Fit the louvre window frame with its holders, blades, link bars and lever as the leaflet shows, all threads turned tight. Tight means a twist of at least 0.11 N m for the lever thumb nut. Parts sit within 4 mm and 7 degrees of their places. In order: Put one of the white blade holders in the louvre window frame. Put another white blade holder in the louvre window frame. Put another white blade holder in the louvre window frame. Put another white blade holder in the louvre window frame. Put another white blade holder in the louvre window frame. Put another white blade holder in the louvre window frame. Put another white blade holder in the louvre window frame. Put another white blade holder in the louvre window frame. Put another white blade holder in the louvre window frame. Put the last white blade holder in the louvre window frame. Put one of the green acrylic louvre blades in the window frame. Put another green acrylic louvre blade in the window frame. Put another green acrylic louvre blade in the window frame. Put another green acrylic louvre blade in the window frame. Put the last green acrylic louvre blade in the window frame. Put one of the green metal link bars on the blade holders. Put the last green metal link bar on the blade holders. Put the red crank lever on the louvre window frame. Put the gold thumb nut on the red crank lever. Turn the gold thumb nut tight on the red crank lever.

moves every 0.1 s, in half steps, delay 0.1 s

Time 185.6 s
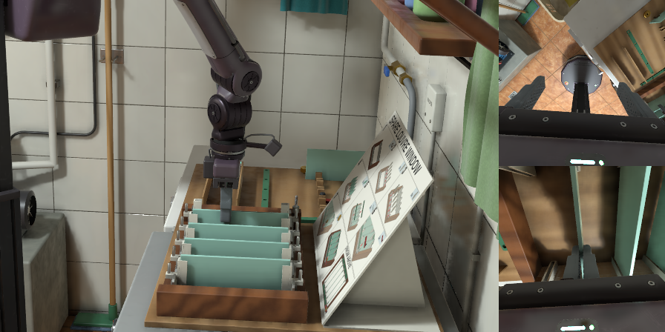C519 R497650606500600500496500400004e468521569 L468553754500600500567500426110e392477764

hold
hold
hold
R496498501
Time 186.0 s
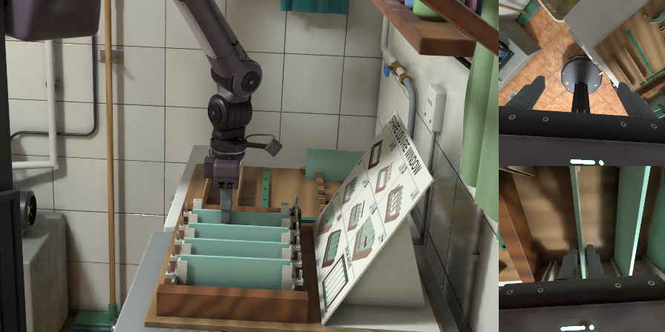C519 R497650605500600500496500400021e468521569 L468553754500600500567500426110e392477764

hold
R496494501
R498482499
R499462502
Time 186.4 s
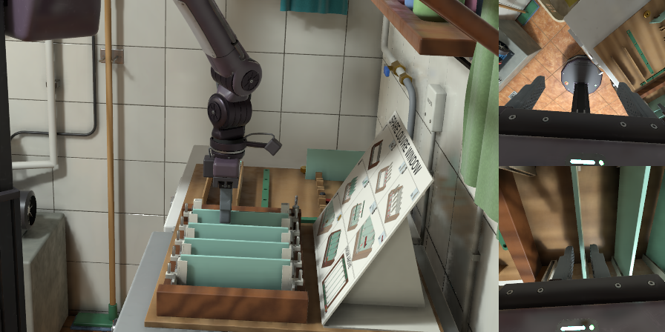C519 R497649606499600500496500400024e468520569 L468553754500600500567500426110e392477764

R504438513
R515432533
R534454570499500498500
R550480600
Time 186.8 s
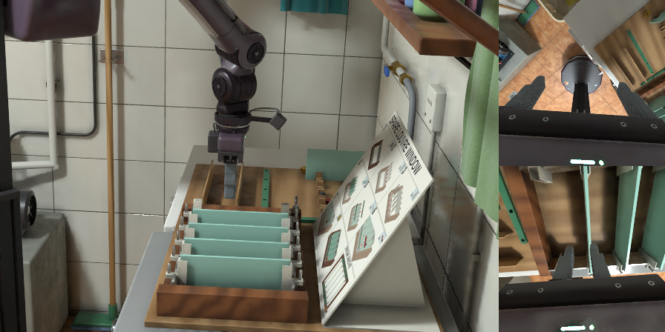C519 R500637611500600500496500400024e463517567 L467552754500600500567500426110e392477764

R558494613499500496500
R557498611
R553500610501500496500
R551498608500500494500
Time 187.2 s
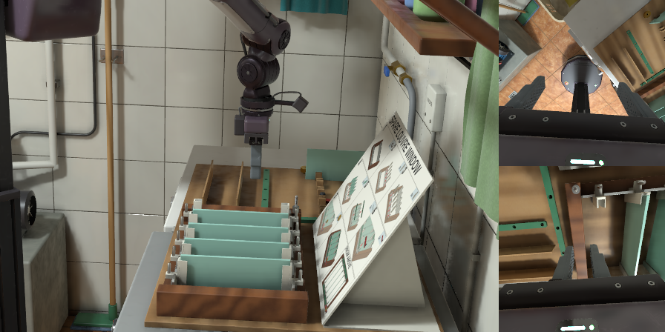C519 R513636635502600500496500400024e481526577 L468553754500600500567500426110e392477764

R551496608500500492500
R553496610500500494500e570528589
R555498609500502494500e564520598
R557498609500500494500
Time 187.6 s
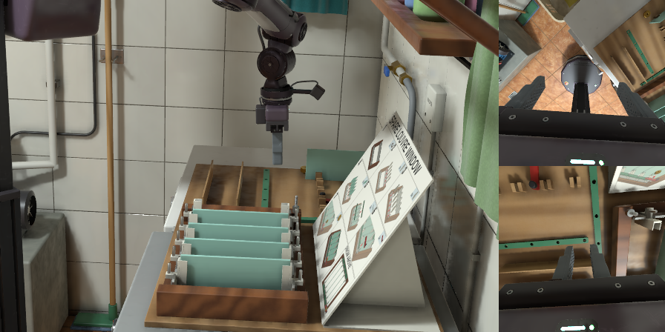C519 R525635659507600500496500400024e497534594 L467552754500600500567500426110e392477764

R555498609500500494500
R553496610500500494500
R553496608500500494500
R553496608500500494500e519512621
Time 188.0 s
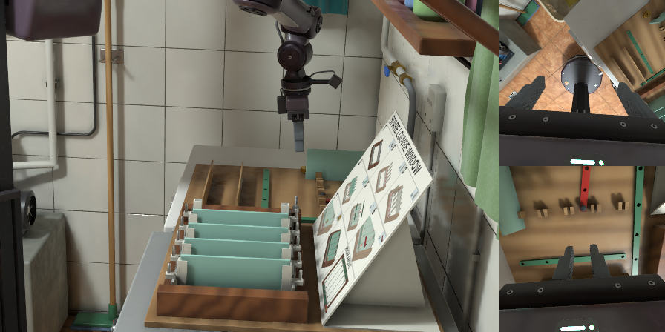C519 R538636684511599500496500400024e507538616 L468553754500600500567500426110e392477764

R553498608500500494500e510508626
R551500604500500494500e499508631
R546506593
R537512575
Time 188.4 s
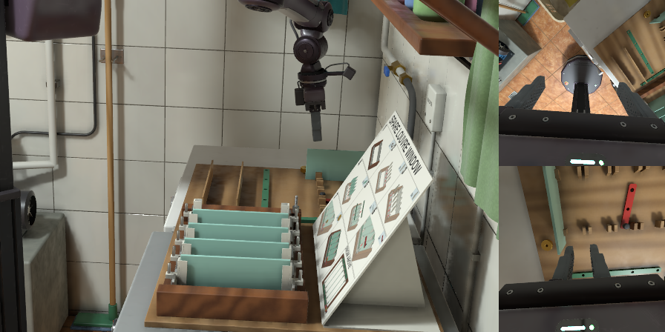C519 R551636707514599499495500400024e509540643 L468553754500600500567500426110e392477764

R520518542
R507516517
R501508502
hold
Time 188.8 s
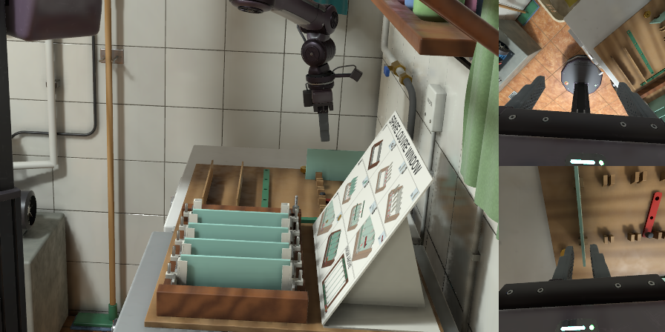C519 R555640717514599499496500400024e505543660 L468553755500600500567500426110e392477764

hold
hold
hold
hold
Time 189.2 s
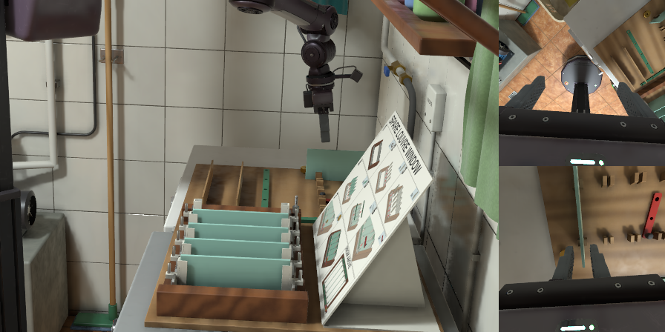C519 R555640716514599500496500400024e505544660 L468552754500600500567500426110e392477764

hold
hold
R493508498
R492522500
R494536502
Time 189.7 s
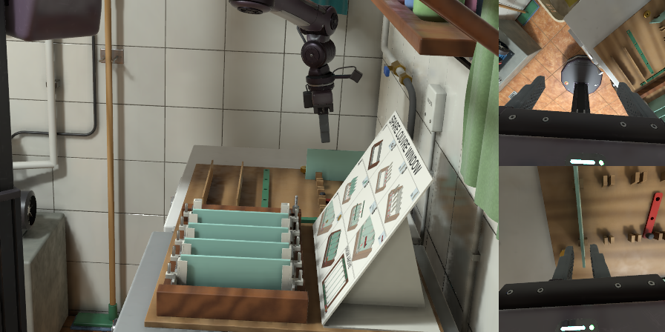C519 R555641716514599500496500400024e505544660 L468552754500600500567500426110e392477764

R496542501
R496536499
R495520497
R495508497
